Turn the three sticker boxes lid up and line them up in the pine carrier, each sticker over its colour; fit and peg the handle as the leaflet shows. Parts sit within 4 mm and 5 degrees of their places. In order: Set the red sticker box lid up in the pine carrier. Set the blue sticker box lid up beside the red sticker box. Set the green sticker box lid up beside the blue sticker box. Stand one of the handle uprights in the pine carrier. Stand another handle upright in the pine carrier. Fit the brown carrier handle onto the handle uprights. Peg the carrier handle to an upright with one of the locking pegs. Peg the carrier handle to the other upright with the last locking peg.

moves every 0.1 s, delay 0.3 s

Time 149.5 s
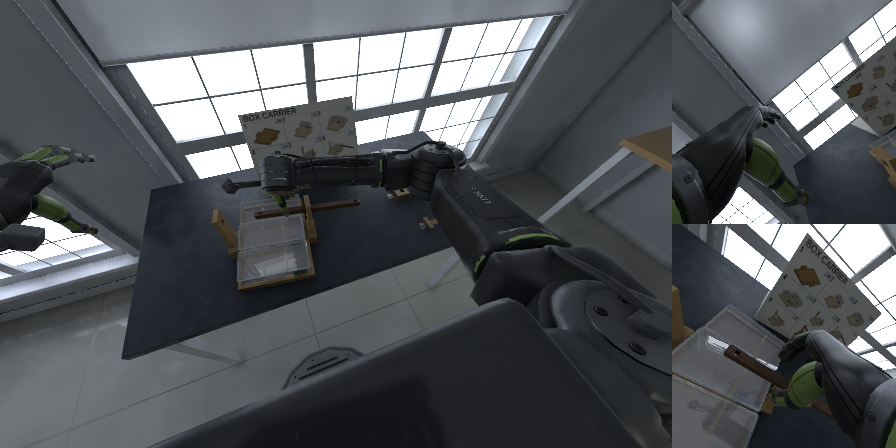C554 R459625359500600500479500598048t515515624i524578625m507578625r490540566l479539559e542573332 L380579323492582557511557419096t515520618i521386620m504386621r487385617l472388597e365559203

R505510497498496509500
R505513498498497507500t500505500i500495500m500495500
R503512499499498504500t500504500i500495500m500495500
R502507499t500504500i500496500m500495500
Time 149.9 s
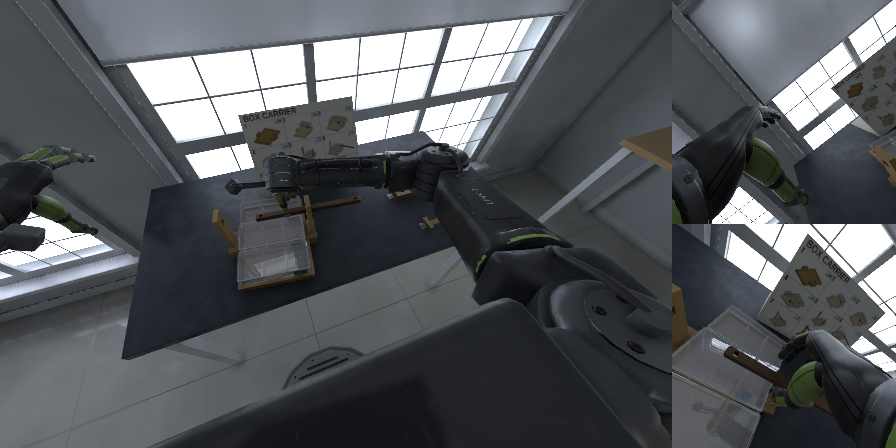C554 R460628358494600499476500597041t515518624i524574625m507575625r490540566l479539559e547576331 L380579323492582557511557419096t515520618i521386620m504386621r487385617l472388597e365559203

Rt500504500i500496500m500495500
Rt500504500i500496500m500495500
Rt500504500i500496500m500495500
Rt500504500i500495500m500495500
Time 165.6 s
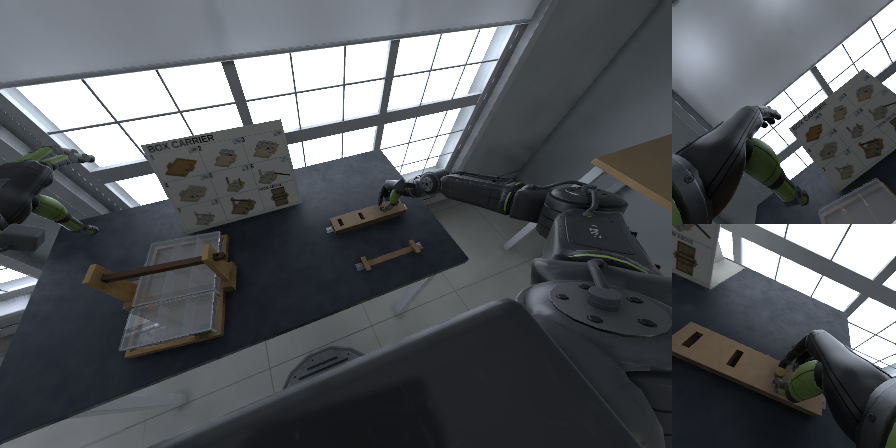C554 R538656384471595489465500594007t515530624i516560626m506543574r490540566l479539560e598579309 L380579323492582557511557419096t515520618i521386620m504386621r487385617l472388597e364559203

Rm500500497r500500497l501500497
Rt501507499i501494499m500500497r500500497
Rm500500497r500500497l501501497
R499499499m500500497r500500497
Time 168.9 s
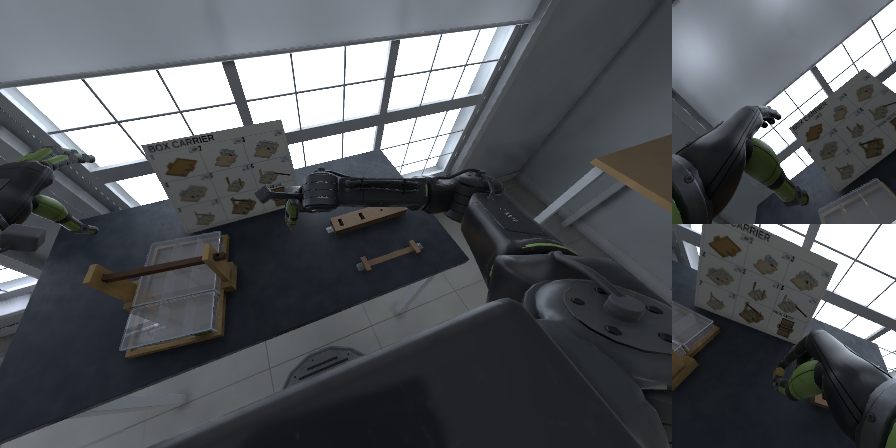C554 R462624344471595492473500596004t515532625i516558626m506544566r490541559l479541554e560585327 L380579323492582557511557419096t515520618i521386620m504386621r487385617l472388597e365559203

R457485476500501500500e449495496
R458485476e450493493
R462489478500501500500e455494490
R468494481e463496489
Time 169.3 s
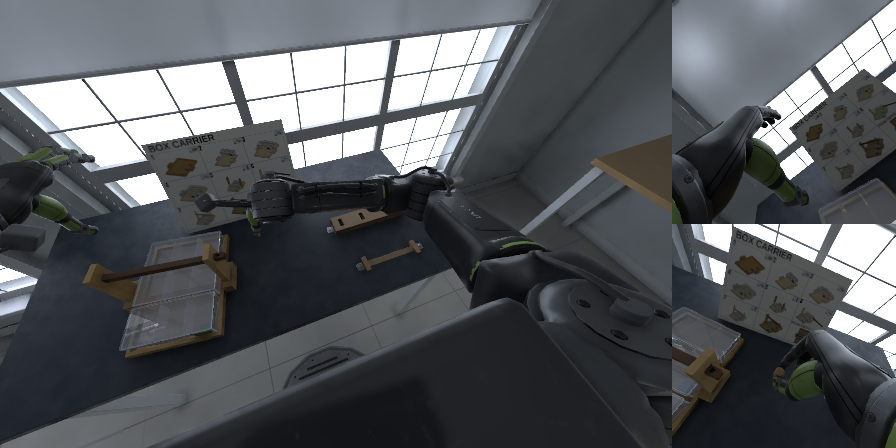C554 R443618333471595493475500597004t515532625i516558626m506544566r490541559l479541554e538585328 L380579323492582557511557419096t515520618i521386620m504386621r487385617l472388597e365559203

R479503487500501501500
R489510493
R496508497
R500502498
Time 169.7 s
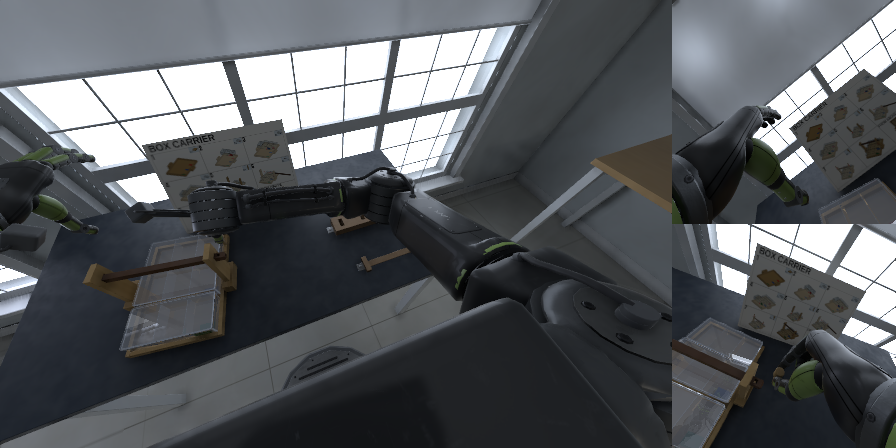C554 R426614324471595493476500597004t515532625i516558626m506544566r490541559l479541554e519582324 L380579323492582557511557419096t515520618i521386620m504386621r487385617l472388597e365559203

hold
hold
hold
hold
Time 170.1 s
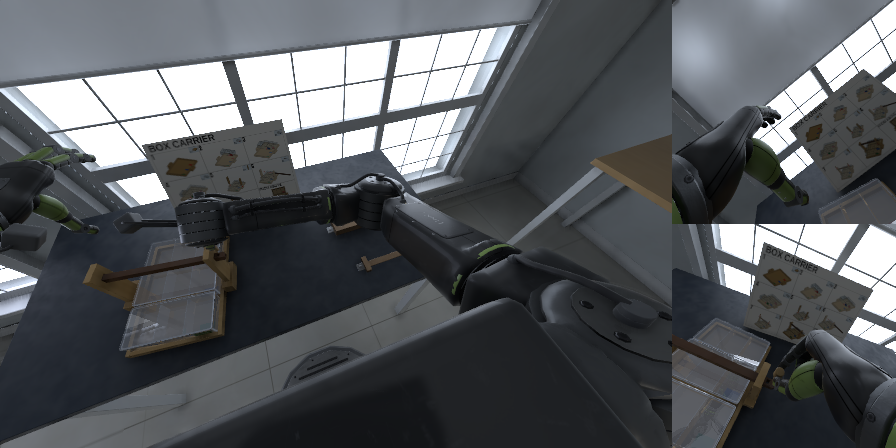C554 R422617323470595493477500597004t515532625i516558626m506544566r490541559l479541554e516584322 L381579323492582557511557419096t515520618i521386620m504386621r487385617l472388597e365559203

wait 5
R502499500
hold
hold
hold
R501502499500502502500
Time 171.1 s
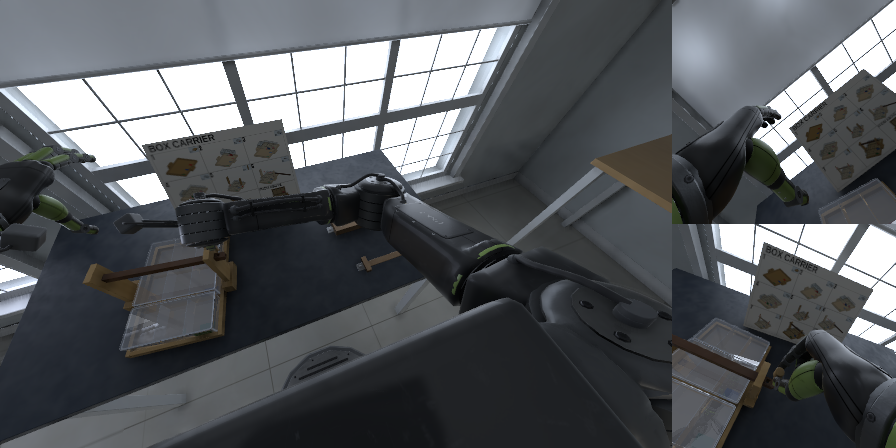C554 R423617323470595493477500597004t515532625i516558626m506544566r490541559l479541554e516584322 L380579323492582557511557419096t515520618i521386620m504386621r487385617l472388597e365559203

R501506498499503505500
R500509498499503506500
R500508498499503505500
R500504498499502503500
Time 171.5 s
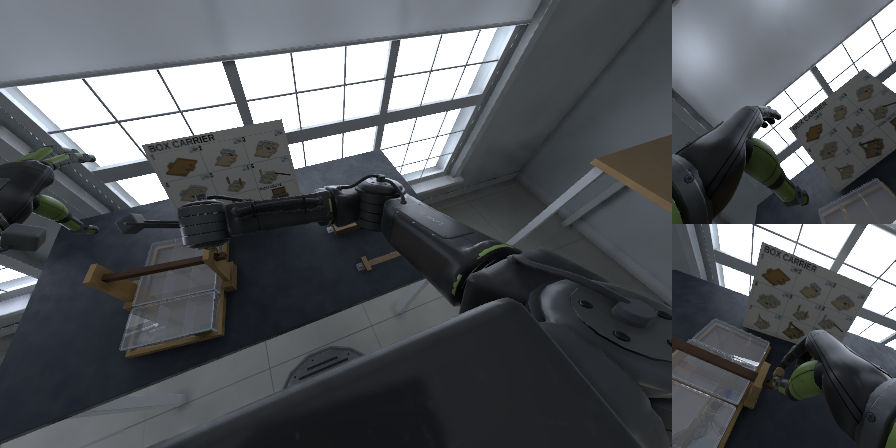C554 R422618323468595493479500598004t515532625i516558626m506544566r490541559l479541554e516584322 L380579323492582557511557419096t515520618i521386620m504386621r487385617l472388597e365559203

hold
hold
hold
hold
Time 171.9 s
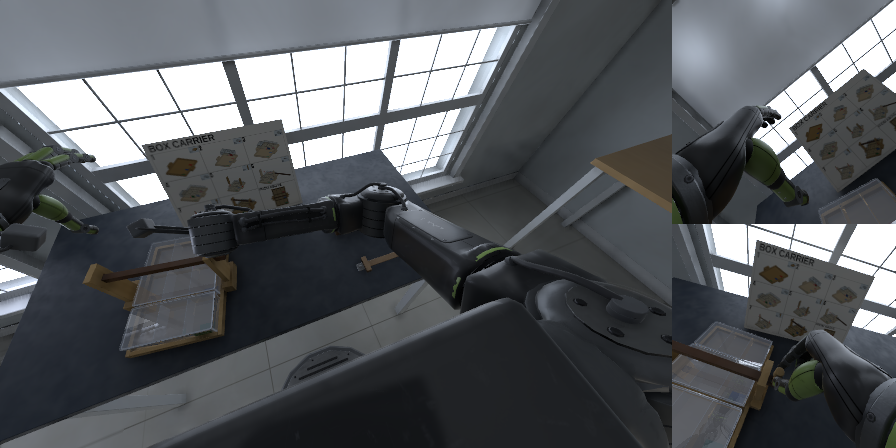C554 R422621322462592493482500598004t515532625i516558626m506544566r490541559l479541554e518588321 L380579323492582557511557419096t515520618i521386620m504386621r487385617l472388597e365559203

hold
hold
R501500500500500501500
hold
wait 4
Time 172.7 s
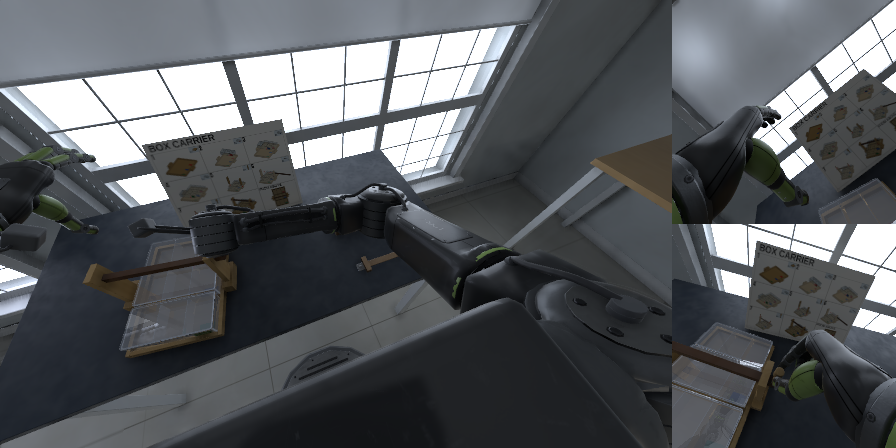C554 R422621322462592493482500598004t515532625i516558626m506544566r490541559l479541554e518589321 L380579323492582557511557419096t515520618i521386620m504386621r487385617l472388597e365559203

hold
R501500499501500501500
hold
R502501499
R502501499
hold
R501501499
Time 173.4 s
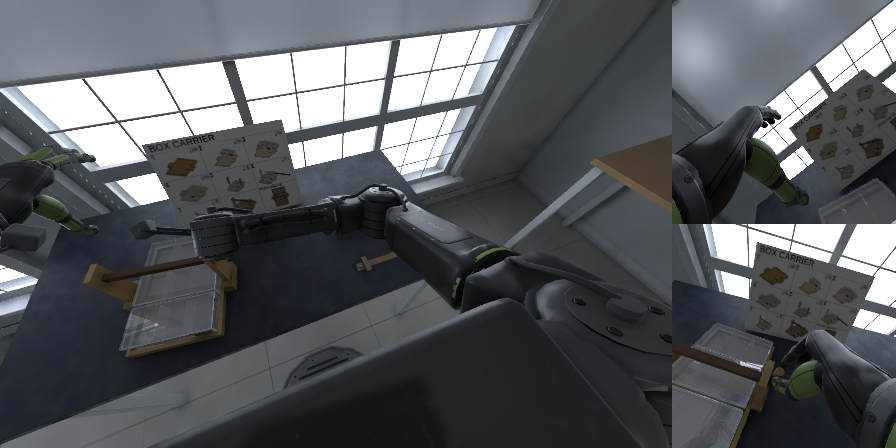C554 R421621322461592494482499598004t515532625i516558626m506544566r490541559l479541554e518589321 L380579323492582557511557419096t515520618i521386620m504386621r487385617l472388597e365559203

R501501499
R501501499
hold
hold
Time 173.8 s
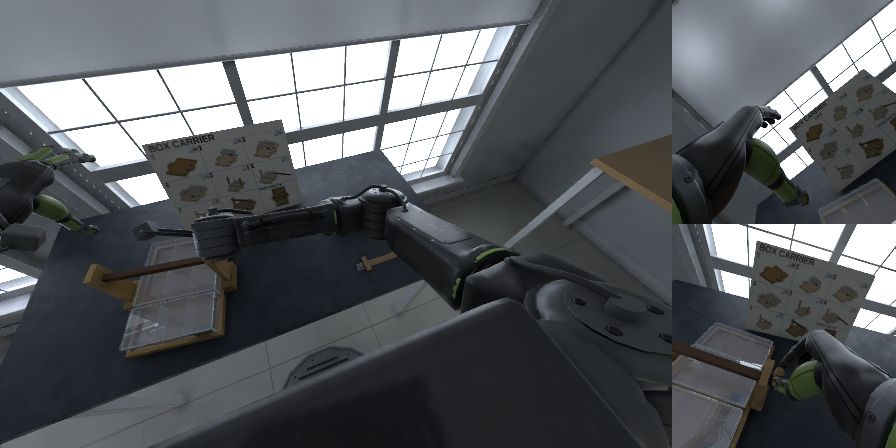C554 R422622322461592494482499598004t515532625i516558626m506544566r490541559l479541554e519590320 L380579323492582557511557419096t515520618i521386620m504386621r487385617l472388597e365559203

hold
R502499500
hold
hold
R501499499
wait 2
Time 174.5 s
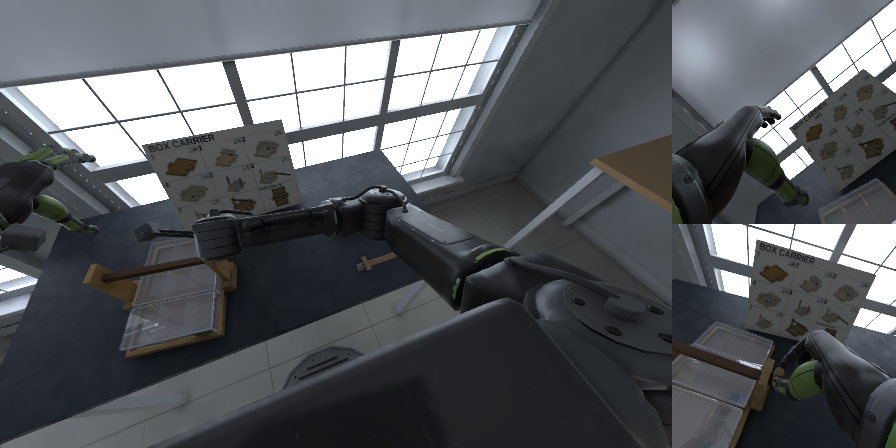C554 R422623322461592494482499598004t515532625i516558626m506544566r490541559l479541554e519590320 L380579323492582557511557419096t515520618i521386620m504386621r487385617l472388597e365559203

R501502499500500499500
R500505499
R500507499501500499500
R501508499
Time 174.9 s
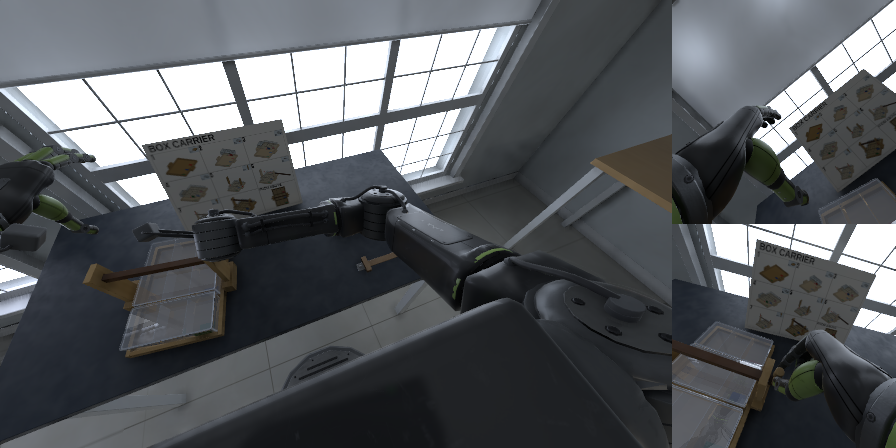C554 R422623322461592494482499598004t515532625i516558626m506544566r490541559l479541554e519590320 L380579323492582557511557419096t515520618i521386620m504386621r487385617l472388597e365559203

R500510499501500499500
R500510499500500498500e495500498
hold
R501501500
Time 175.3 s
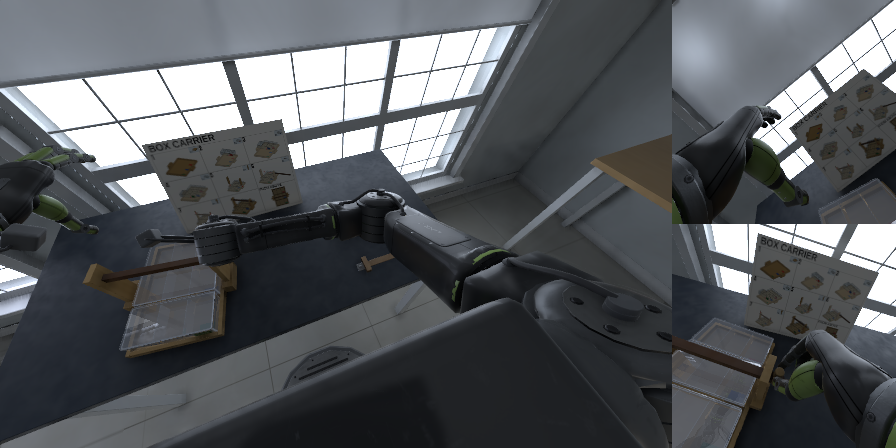C554 R421627322463593494482499598004t515532625i516558626m506544566r490541559l479541554e518591319 L380579323492582557511557419096t515520618i521386620m504386621r487385617l472388597e365559203

hold
hold
hold
hold
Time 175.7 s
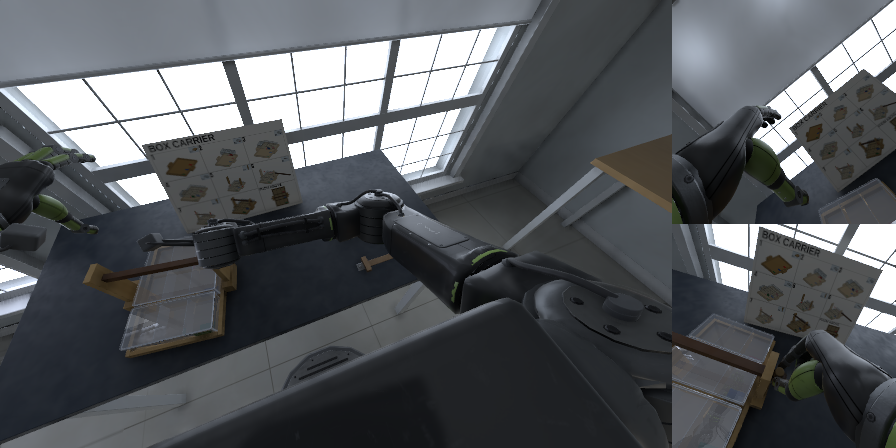C554 R421629322464593494482499598004t515532625i516558626m506544566r490541559l479541554e517591319 L380579323492582557511557419096t515520618i521386620m504386621r487385617l472388597e365559203

hold
Rt500503499i501497499
Rt499500500i500501500
Rt500498500i500502500
Rt500496500i499504500
Rt501490499i499512499m500500502r500500502l500499501
Rt500486499i499518499m500499503r500499503
Rt500490500i499514500m500498504r500498503l500500503
Rm500499504r500499503
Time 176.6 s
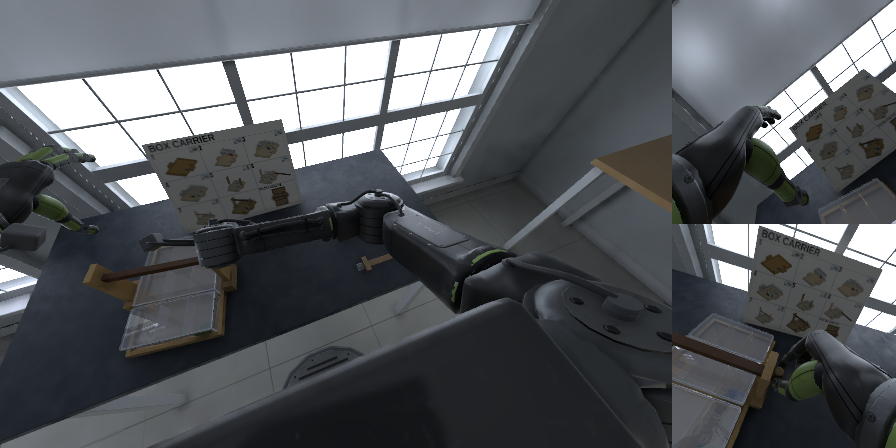C554 R421629322464593494482499598008t515529625i516560626m506544566r490541559l479541554e517591319 L380579323492582557511557419096t515520618i521386620m504386621r487385617l472388597e365559203

Rt500499500i500501500m500501505l500500503
Rr500500502
R503495499t500501500r500500502
R505489500
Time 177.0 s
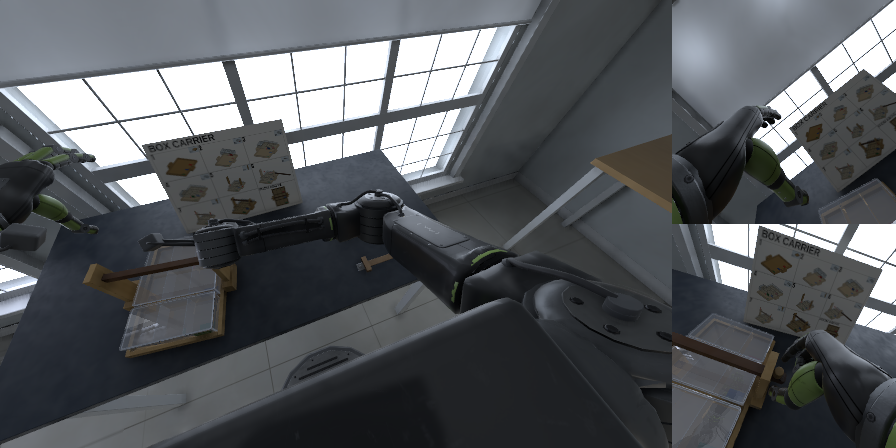C554 R421629322464593494482499598028t515517624i515577626m506542571r490539563l478540557e517591319 L380579323492582557511557419096t515520618i521386620m504386621r487385617l472388597e365559203

R510484503501500499500r500501501l501499501
R516481505
R526486510501499497500
R536497517501499495500e529493513
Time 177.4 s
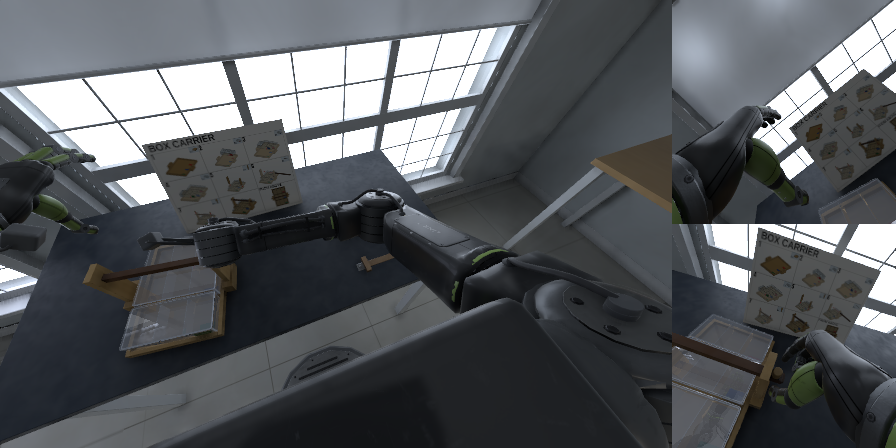C554 R422627322464593494482499598028t515517624i515576625m506544574r490539565l478540558e518591320 L380579323492582557511557419096t515520618i521386620m504386621r487385617l472388597e365559203

R543505522501499494500e536494513
R546507523501498493500e539495511
R546507523502498493500e539495508
R545507523502498493500e539494506
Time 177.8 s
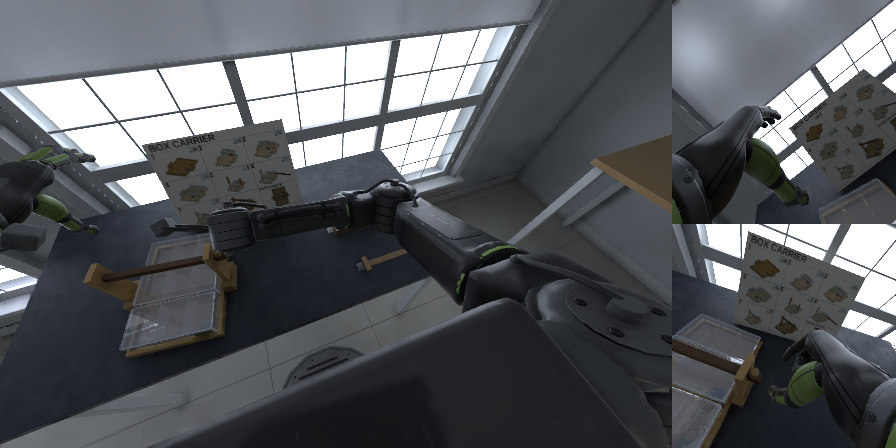C554 R432623327469595496481498598027t515517624i515576625m506544574r490540566l479539559e526588324 L380579323492582557511557419096t515520618i521386620m504386621r487385617l472388597e365559204

R545508523502498493500e538493504
R545508523502498493500e538493502
R545507523502499493500e537492500
R545507523501499493500e536492498
